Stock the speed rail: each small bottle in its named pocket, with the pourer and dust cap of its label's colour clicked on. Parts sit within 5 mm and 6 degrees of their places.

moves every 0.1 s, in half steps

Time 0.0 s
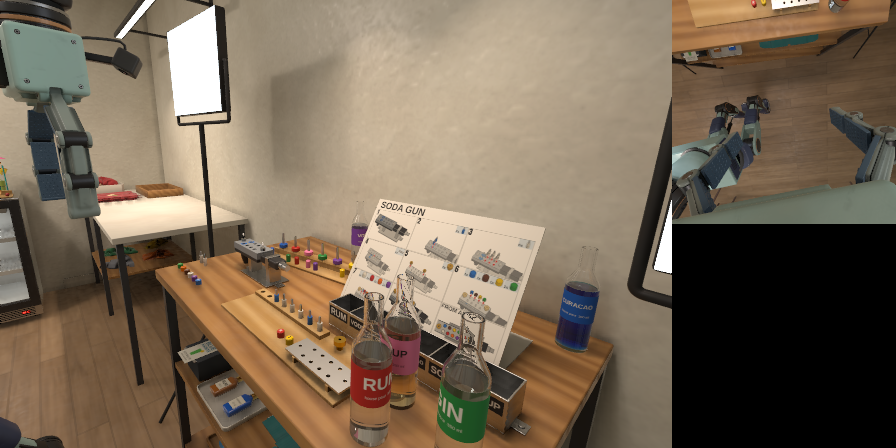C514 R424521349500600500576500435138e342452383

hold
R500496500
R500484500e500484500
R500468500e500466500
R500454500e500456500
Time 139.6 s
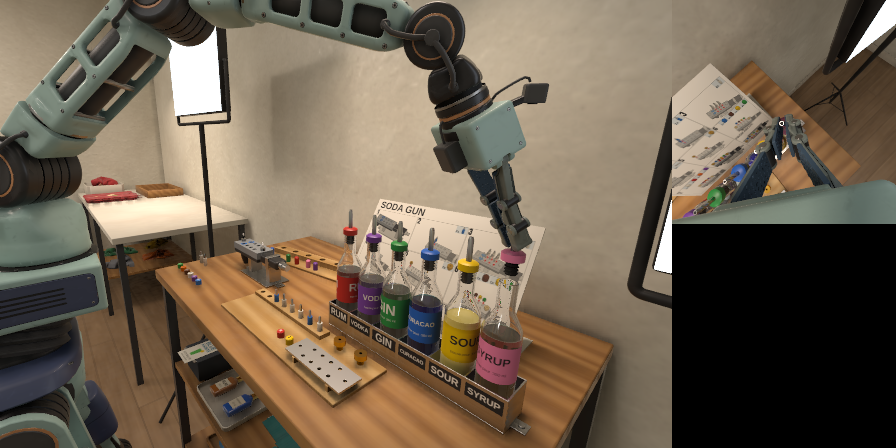C514 R565532365549587509519500402007e447455380

R500516500
R498520500
R498520500
R500526500
R500532500
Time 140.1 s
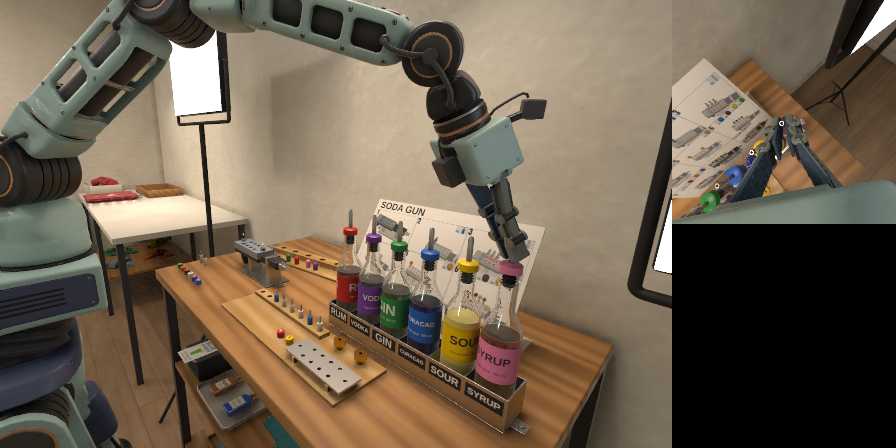C514 R565538365549587510519500402007e448456379

R500524500
hold
hold
hold
R500516500500500502500
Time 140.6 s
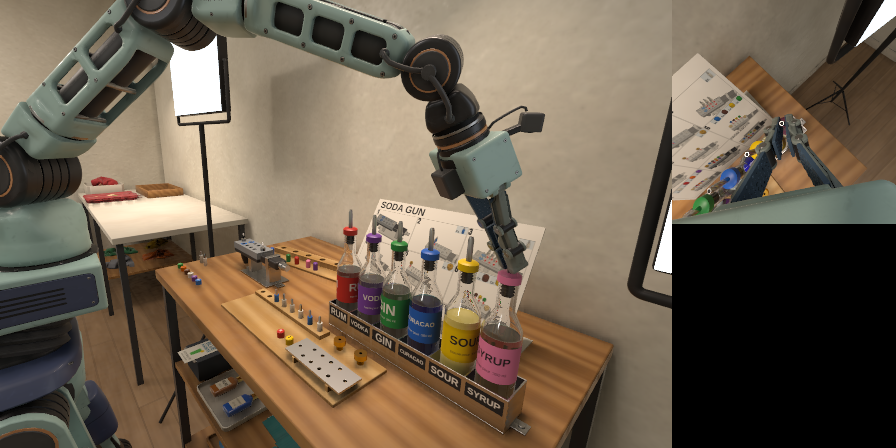C514 R565541365549587510519500402007e448457379

R500530500499500506500
R500540500
R500546500499500508500
hold
R500542500
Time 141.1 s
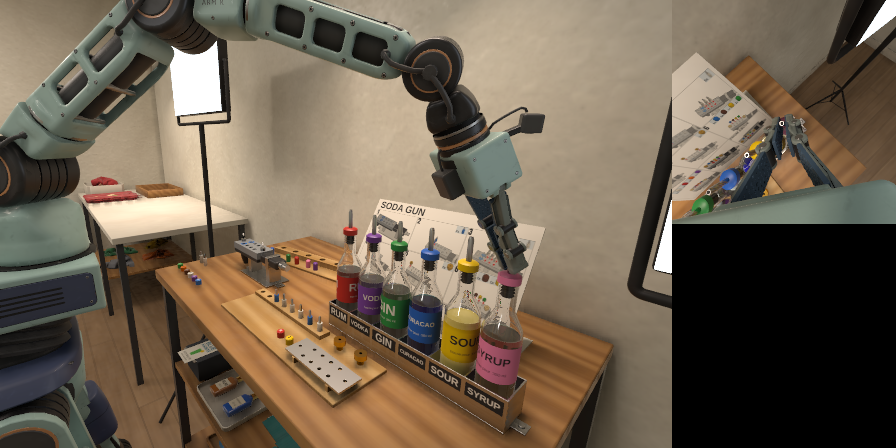C514 R565541365549587509519500402007e449458379

R500524500499500504500
R500506500500500500500
R500496500
R500490500
R500488500500500498500
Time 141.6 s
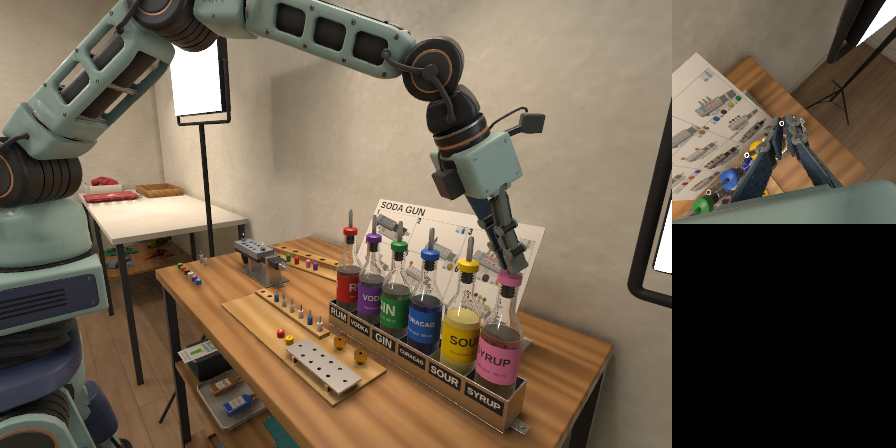C514 R565541365548587509519500402007e448457379

hold
hold
hold
hold
R498500500
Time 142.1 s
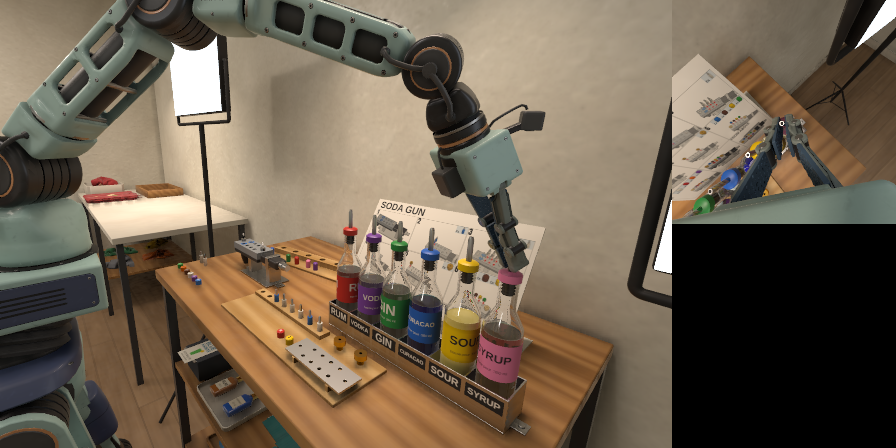C514 R565540365549587509519500402007e448457379

R498506500500500500526
R498506500
hold
hold
hold
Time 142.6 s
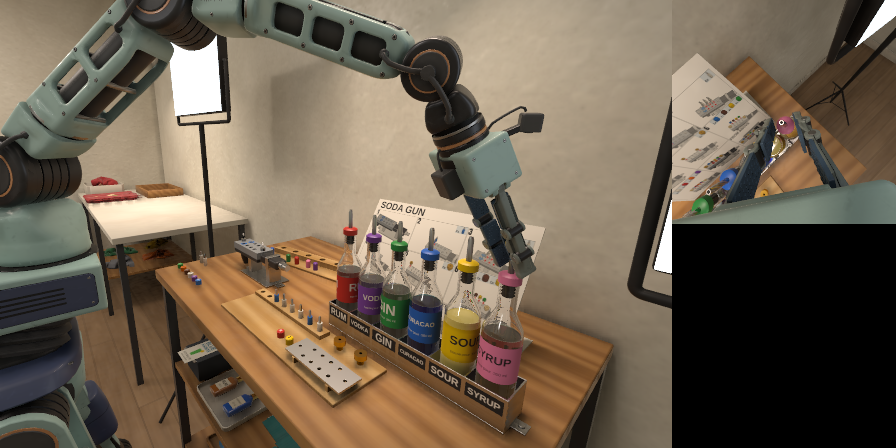C514 R565541365549587509519500402033e448457379

hold
hold
hold
hold
R496476501
R490450502
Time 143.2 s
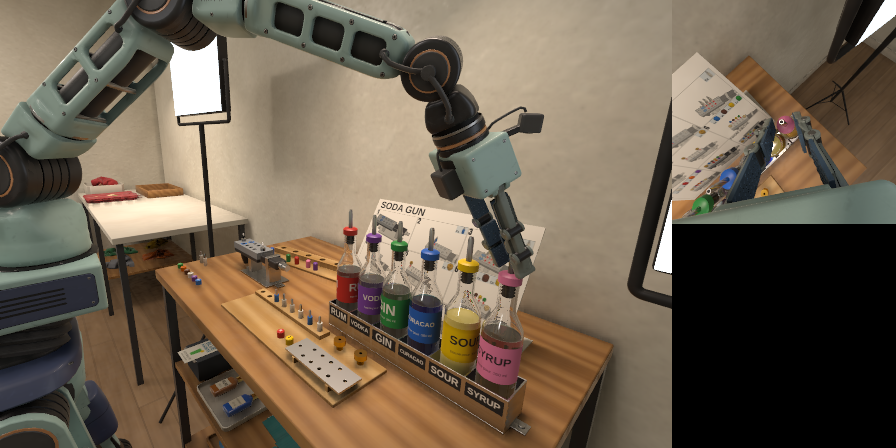C514 R565540365549587509519500402033e448456379

R478436511
R466442525500498500495
R457452554500494500500
R449464579500490500500
R449480591500488500500
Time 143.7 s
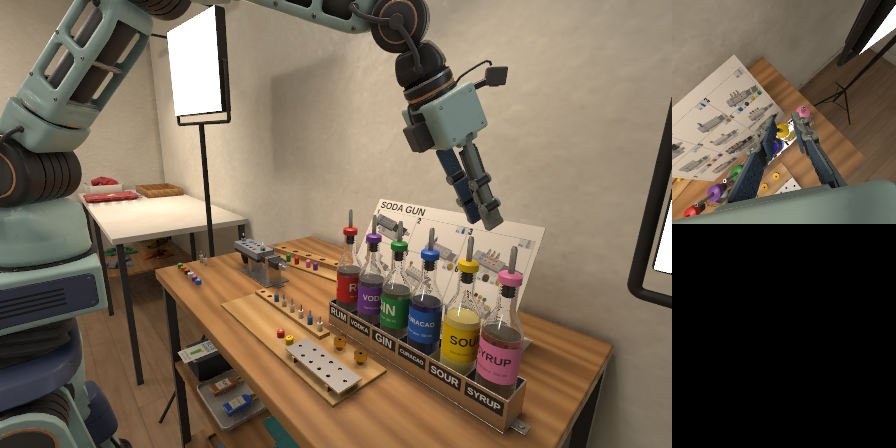C514 R555525376549586511523500403028e436444384

R452494598500486502500
R452504600500484502500
R450508597502484502500
R448514599502484502500
R449518595500484500500
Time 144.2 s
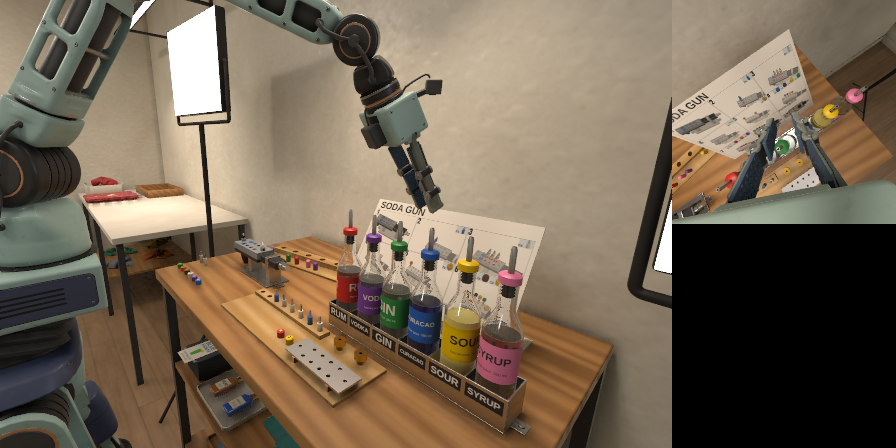C514 R541526402547587518536500407028e426436391

R449524595500484500500
R449528593500484502500
R449532593500484502500
R449534591502482500500
R448538589502482500500
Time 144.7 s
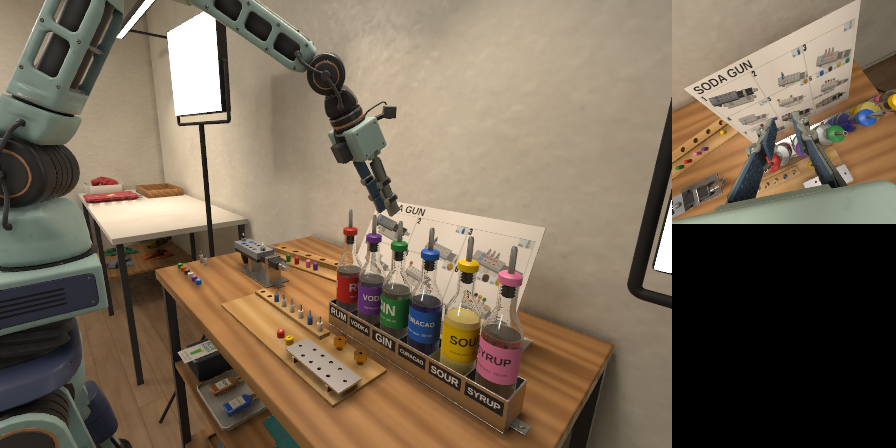C514 R527534428543586525550500414028e420433397

R448542587500484500500
R452546590500484502500
R454550588500482502500
R458556589500482500500
R464558587502484500500
